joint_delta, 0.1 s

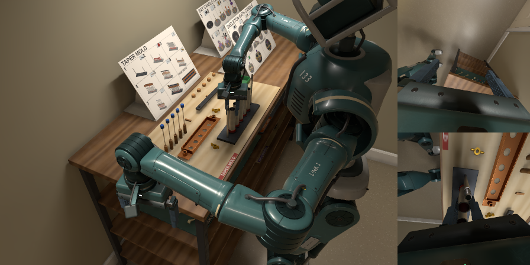R joints 95 47 -106 126 -95 78 -16, 351 -159 980, 0 0 -100, 100 9 0, 26. L joints 105 72 -95 89 -86 99 -77, 451 449 1108, 0 0 -100, 100 -8 0, 110. Torso joints 465. Base. Camera 202 854 1742, 21 -73 -65, -97 -23 -5

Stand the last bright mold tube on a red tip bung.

R500501500503498499502489 B500500500
